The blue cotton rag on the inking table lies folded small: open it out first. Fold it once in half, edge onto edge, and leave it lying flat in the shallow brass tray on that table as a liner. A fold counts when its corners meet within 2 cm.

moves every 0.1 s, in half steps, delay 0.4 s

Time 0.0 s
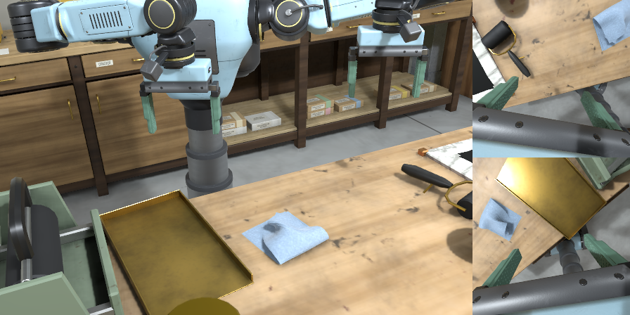C528 R474590444501600500401501514110e406546474 L570584463500600499401500514110e611544525

hold
L500502498
L499508496498506500500
L498520490496516501500
L494532483492526500500
L490544476490536501500e504532491
L482552470486546502500e502542485
L472560464484554500500e504546484
L461564460481564497500e498546478
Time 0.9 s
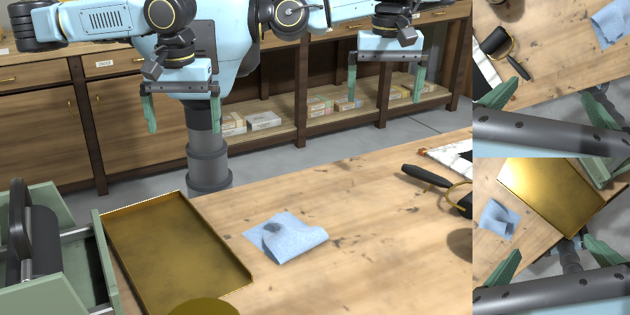C528 R474590444501600500401501514110e406546474 L570588462499600497402500522110e611546524

L448564458476572496500e497546472
Re500500502 L436560459473578492500e494546469
L424554462473582490500e490542461
L413546465468588489500e485538458
L411540473470584487500e483536459
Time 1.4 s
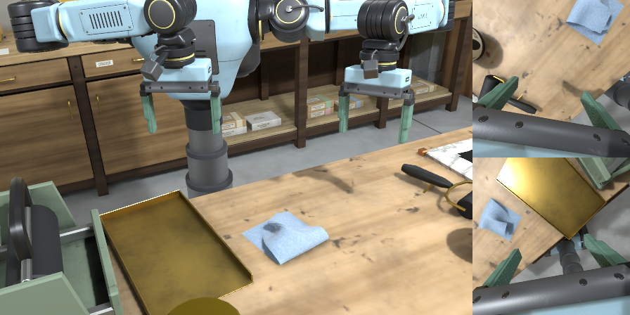C528 R474590444501600500401501514110e406546474 L562603452496598483426508567110e611557520

L411532482470580487500e481530459
L414522487470574489500e485520467
L424516493472564488500e483512467
L435510498477552489500e487510472
L451506500483540492500e491510480
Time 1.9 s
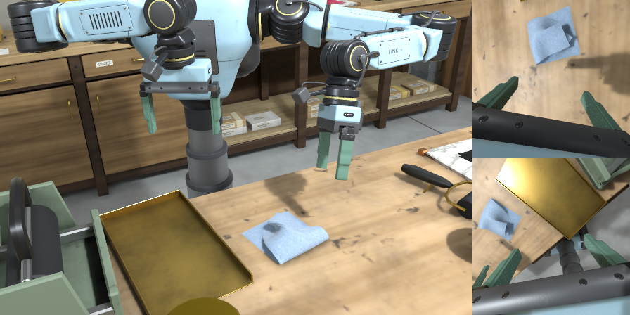C528 R474590444501600500401501514110e406546474 L540616443485592464495535593110e608569510

L468504502488526495500e495502487
L484502502494512500500e497498495
L496500501498504500500e500504502
Le498502500
hold
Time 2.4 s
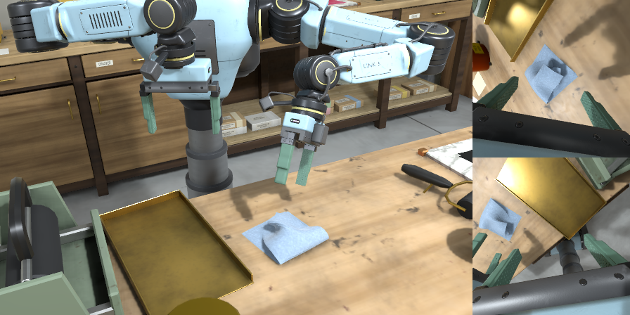C528 R474590444501600500401501514110e406546474 L522620442473586456544552574110e604573501

hold
L500506498499500502465
L501514496495500503460
L501524496491500506460
L500532494489500507460
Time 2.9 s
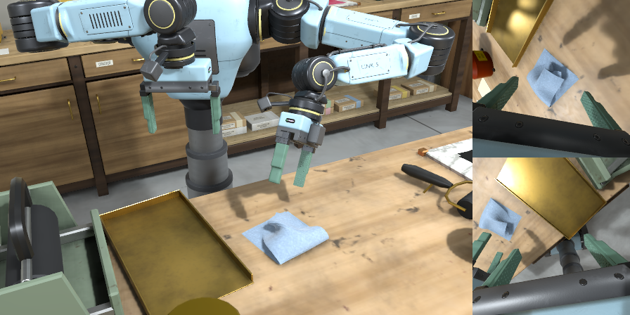C528 R474590444501600500401501514110e406545474 L521620442471585455546553571110e604573500

L502534491487498507460
L502532491487498507473
L499532494491500506500
L497532497495500503500
L497526497497500503500
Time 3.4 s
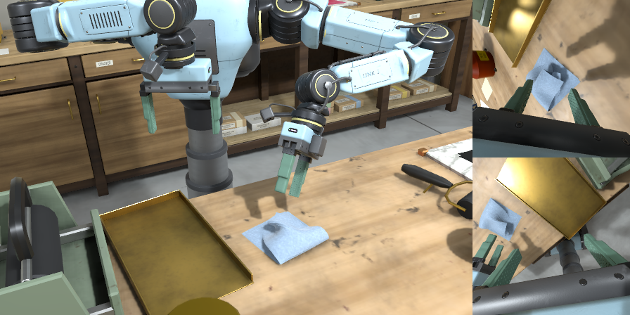C528 R474590444501600500401501514110e406546474 L521625440467580450543560567055e605574503

L499518496497500503500
L500510498
hold
hold
hold
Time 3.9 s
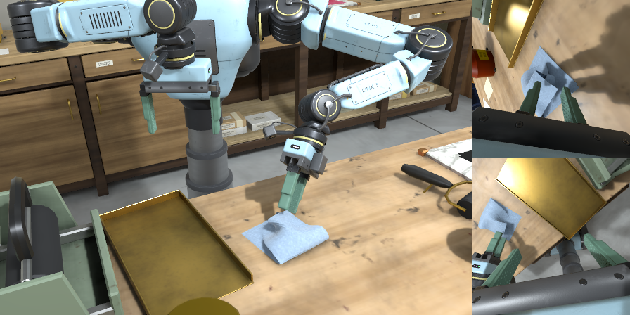C528 R474590444501600500401501514110e406546474 L521633439464575444540566563035e605577505

L500500494
L499500490
L499500488
L499498488
L498494492
L499490496500500500496
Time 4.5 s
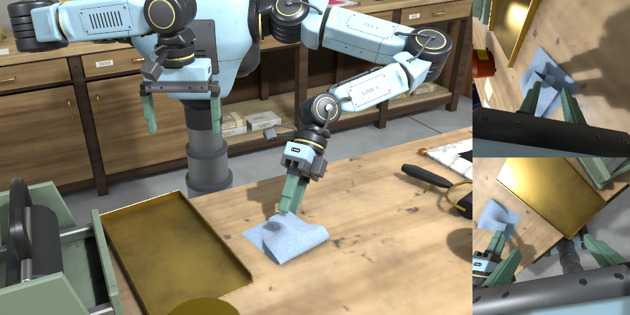C528 R474590444501600500401501514110e406546474 L521634438464574444540567563035e605578505

L500488498
L500490498
L498494499
hold
hold
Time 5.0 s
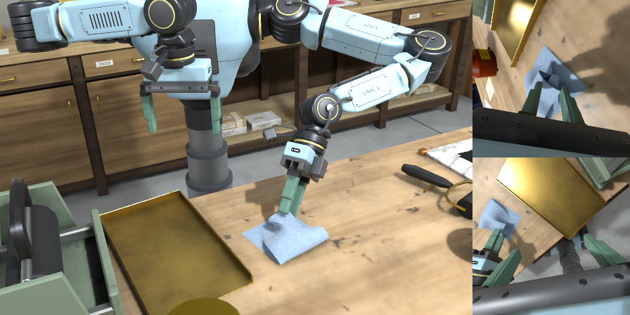C528 R474590444501600500401501514110e406546474 L521633436464574444540567563031e604578503

L500500500500502500496
hold
L502498500500500500496
hold
L500500500500500500496
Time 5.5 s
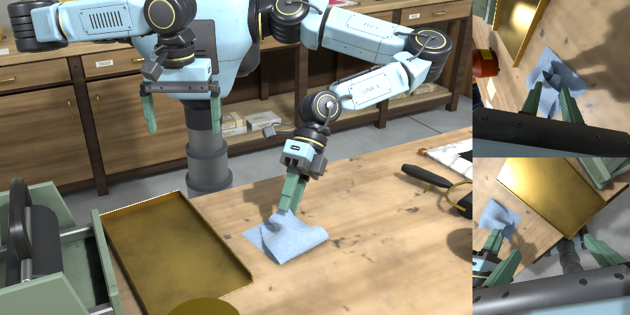C528 R474590444501600500401501514110e406546474 L520632436464574444540567563031e604578503

hold
L500500500500500500497
hold
L500500502500500500496
L500502502
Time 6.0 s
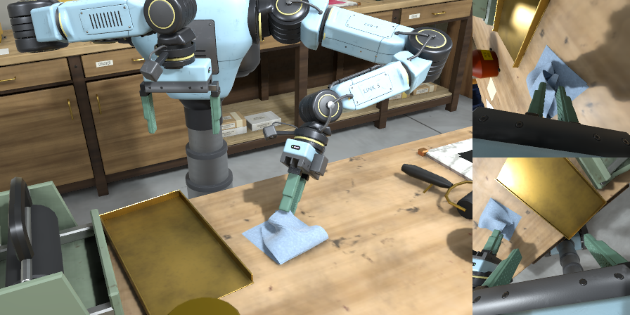C528 R474590444501600500401501514110e406546474 L520631436463574444541567562019e604577503

L501504504500500500497
L503504505
L503502505500500500497
hold
L500502500500500500497
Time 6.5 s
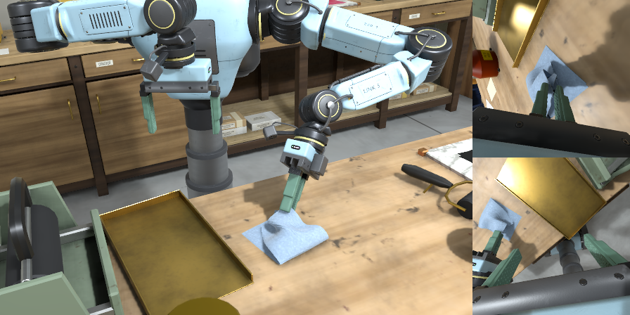C528 R474590444501600500401501514110e406546474 L520632436463574444541567562009e604577503

hold
hold
L500498500500500500506
hold
hold
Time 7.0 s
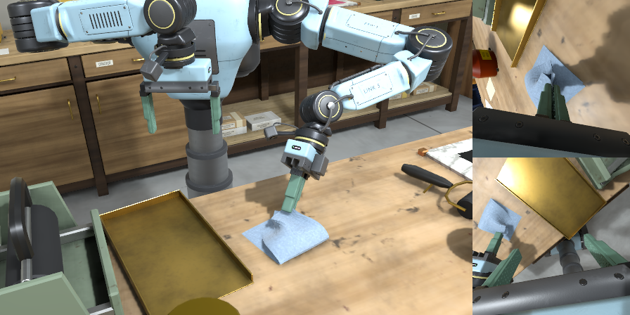C528 R474590444501600500401501514110e406546474 L521632437463574444541567562002e604577504

hold
L501490498502494500500
L501478498504488501500
L499466496509482502500
L501460496511478503500
L501464496509480504500
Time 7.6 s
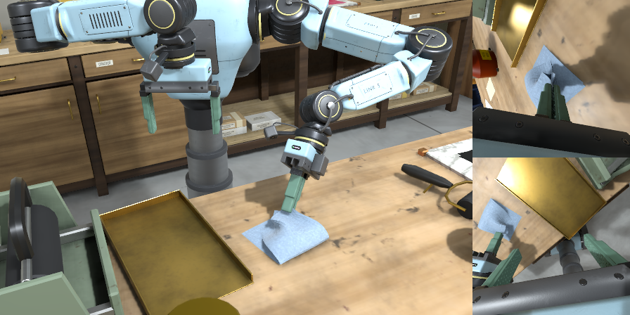C528 R474590444501600500401501514110e406546474 L521632437463574444541567562002e604577504

L501472498507486502500
L500486498504492501500
L500496498
hold
hold
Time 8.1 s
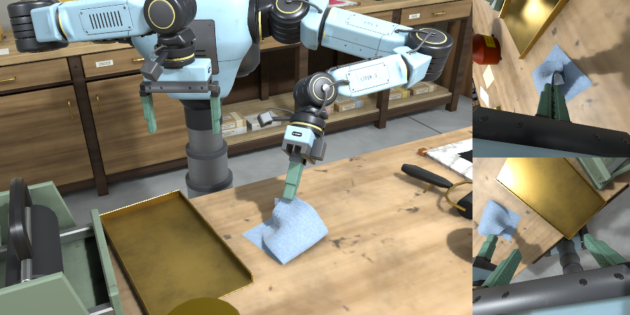C528 R474590444501600500401501514110e406546474 L521624436471578445528562573002e603576501

L501518506493502498500
L502538510489504497500
L501544510487504499500
L501542510487502499500
L500534508489502499500
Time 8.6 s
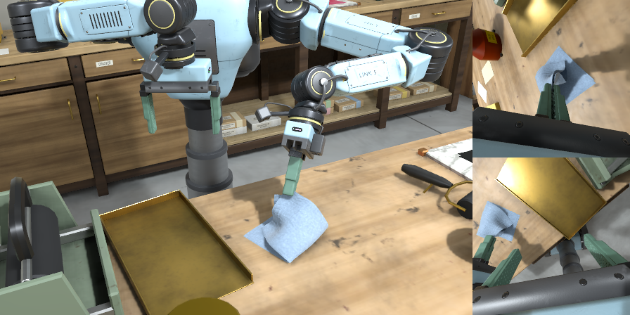C528 R474590444501600500401501514110e406546474 L521622435472579445525561575002e603576500

L500522506491502498511
L501512504496502499500
hold
hold
hold
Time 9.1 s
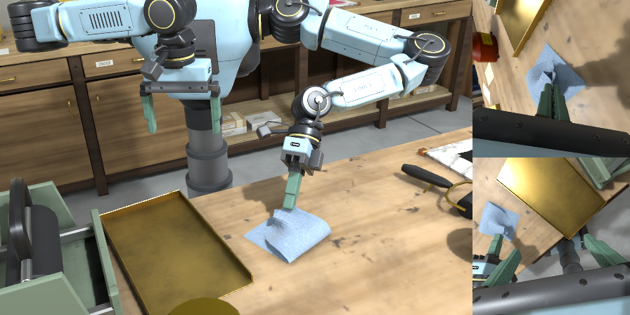C528 R474590444501600500401501514110e406546474 L522632438472573438529568567002e603580503

hold
L503500503500500500506
L504498507
L504498509
L506498507
L503498503
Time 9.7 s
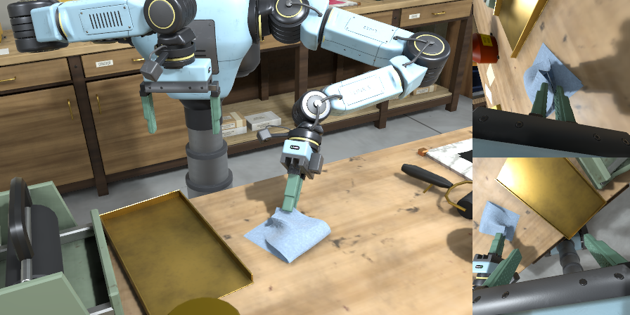C528 R474590444501600500401501514110e406546474 L522633438472572436530570565016e604580504

hold
hold
L504500501500498502500
L507502502500498502496
hold
L502500501500500500496
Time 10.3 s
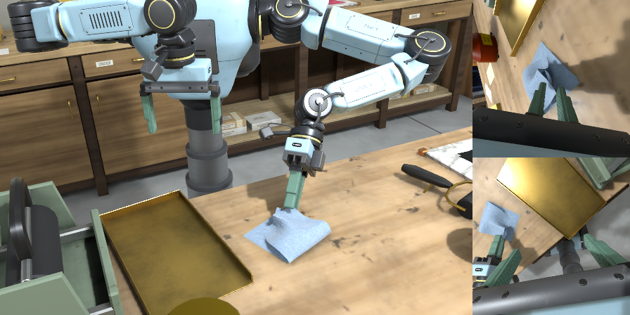C528 R474590444501600500401501514110e406546474 L523633440472572436530570565019e605579506

L500500500
L500500500500500500497
hold
L500500500500500500497
hold
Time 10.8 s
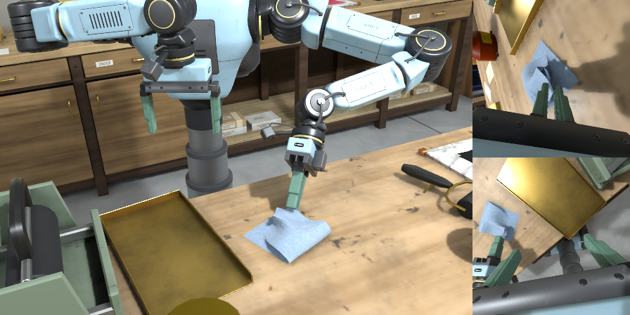C528 R474590444501600500401501514110e406546474 L524633440472572436529570566011e605578507

hold
hold
hold
L500486498504496501500
L499472496511492501500
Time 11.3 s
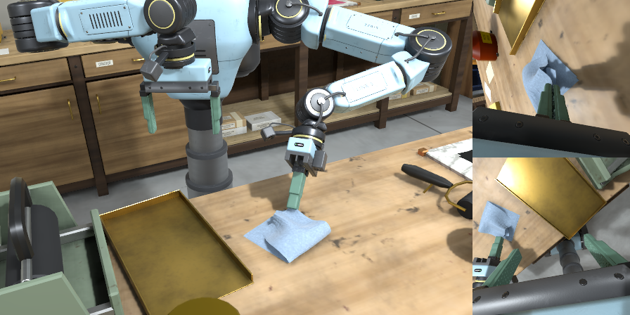C528 R474590444501600500401501514110e406546474 L524633440472572436528570566001e605578507

L500456494515486502500
L500446492519482503500
L500452494517484504500
L499466496513488503500
L500482498
hold
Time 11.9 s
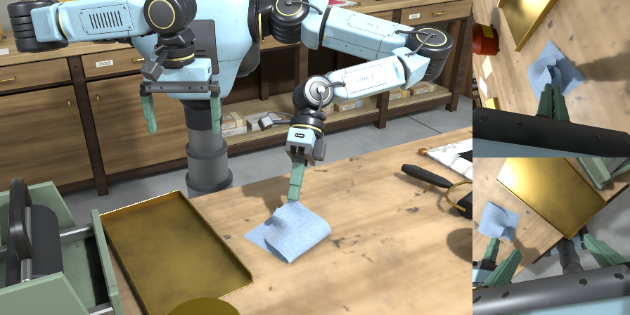C528 R474590444501600500401501514110e406546474 L524626439476577441522564574001e605577504

hold
hold
R500498502496496499497 L499490496504492501500
R503498503489492497490 L498478492507486502500
R503496505482488494500 L496464491511480503500
R504494507478486495489 L495454489516472504500e477494458
